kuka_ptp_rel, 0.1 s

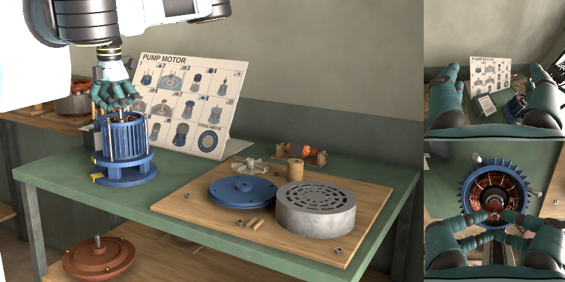R joints 94 14 -101 105 -89 79 0, 368 26 175, 0 0 -100, 1 -100 0, 17, tips 19 -17 109, 19 17 109, -19 5 108, -19 -8 108. L joints -1 22 55 127 -81 85 -108, 412 367 404, 80 -60 -7, -55 -77 31, 112, tips 19 66 131, 19 -66 131, -19 -66 131, -19 66 131. Torso joints 772. Base. Camera -441 -784 472, 80 51 -32, 54 -84 -1

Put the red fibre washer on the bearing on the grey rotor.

R: PTP_REL {A1 0.40, A2 -0.12, A3 -1.17, A4 0.12, A5 -0.06, A6 -1.22, A7 0.25}
R: GRIP(2.5)
L: PTP_REL {A1 0.06, A2 0.11, A3 0.04, A4 0.04, A5 0.04, A6 0.01, A7 0.16}
SET_torso({t1 -0.8})
